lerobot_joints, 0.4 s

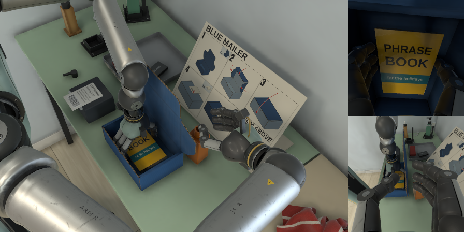R joints 86 70 -94 93 -48 63 128, 505 -241 322, -10 93 -34, 99 11 -1, 23, tips 0 -21 145, 23 19 147, 0 19 147, -23 19 147. L joints 84 5 -119 99 -62 -11 9, 397 -9 20, 0 1 -100, 99 10 0, 106, tips 0 63 146, 23 -61 147, 0 -61 147, -23 -63 147. Torso joints 804. Base. Camera 173 -668 1041, 29 54 -79, 88 -48 0
{"right_j1.pos": 85.8, "right_j2.pos": 70.3, "right_j3.pos": -93.6, "right_j4.pos": 92.6, "right_j5.pos": -47.8, "right_j6.pos": 63.0, "right_j7.pos": 127.6, "right_grip.pos": 18, "right_thumb_x.pos": 0.0, "right_thumb_y.pos": -20.9, "right_thumb_z.pos": 145.0, "right_index_x.pos": 23.0, "right_index_y.pos": 19.4, "right_index_z.pos": 146.6, "right_middle_x.pos": 0.0, "right_middle_y.pos": 19.4, "right_middle_z.pos": 146.6, "right_ring_x.pos": -23.0, "right_ring_y.pos": 19.4, "right_ring_z.pos": 146.6, "left_j1.pos": 83.9, "left_j2.pos": 4.7, "left_j3.pos": -118.8, "left_j4.pos": 99.1, "left_j5.pos": -62.1, "left_j6.pos": -10.6, "left_j7.pos": 9.1, "left_grip.pos": 84, "left_thumb_x.pos": 0.0, "left_thumb_y.pos": 62.8, "left_thumb_z.pos": 145.6, "left_index_x.pos": 23.0, "left_index_y.pos": -61.2, "left_index_z.pos": 146.6, "left_middle_x.pos": 0.0, "left_middle_y.pos": -61.1, "left_middle_z.pos": 146.6, "left_ring_x.pos": -23.0, "left_ring_y.pos": -63.2, "left_ring_z.pos": 146.8, "t1.pos": 803.6, "forward.pos": 0.0, "left.pos": 0.0, "turn_left.pos": 0.0}

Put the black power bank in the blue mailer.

{"right_j1.pos": 85.8, "right_j2.pos": 70.4, "right_j3.pos": -93.6, "right_j4.pos": 92.7, "right_j5.pos": -47.8, "right_j6.pos": 62.9, "right_j7.pos": 127.6, "right_grip.pos": 18, "right_thumb_x.pos": 0.0, "right_thumb_y.pos": -21.3, "right_thumb_z.pos": 145.2, "right_index_x.pos": 23.0, "right_index_y.pos": 19.5, "right_index_z.pos": 147.2, "right_middle_x.pos": 0.0, "right_middle_y.pos": 19.5, "right_middle_z.pos": 147.2, "right_ring_x.pos": -23.0, "right_ring_y.pos": 19.5, "right_ring_z.pos": 147.2, "left_j1.pos": 90.1, "left_j2.pos": 6.9, "left_j3.pos": -113.5, "left_j4.pos": 106.6, "left_j5.pos": -68.0, "left_j6.pos": -6.7, "left_j7.pos": 14.2, "left_grip.pos": 64, "left_thumb_x.pos": 0.0, "left_thumb_y.pos": 51.6, "left_thumb_z.pos": 145.2, "left_index_x.pos": 23.0, "left_index_y.pos": -46.3, "left_index_z.pos": 146.6, "left_middle_x.pos": 0.0, "left_middle_y.pos": -45.2, "left_middle_z.pos": 146.5, "left_ring_x.pos": -23.0, "left_ring_y.pos": -48.7, "left_ring_z.pos": 146.8, "t1.pos": 803.7, "forward.pos": 0.0, "left.pos": 0.1, "turn_left.pos": 0.0}
